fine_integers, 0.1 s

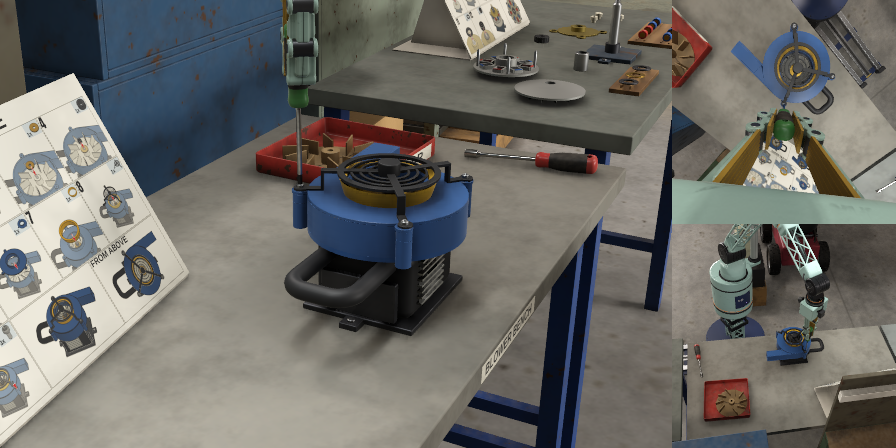R 830 -49 308, 0 0 -100, -14 99 0, 30. Base. Camera 817 1106 603, -3 -92 -40, -100 3 0
82982,-4901,30809,-2179,31321,67,2996,0,0,0

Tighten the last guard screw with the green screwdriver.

82982,-4901,31309,-4496,31085,-67,0,-2,9,0
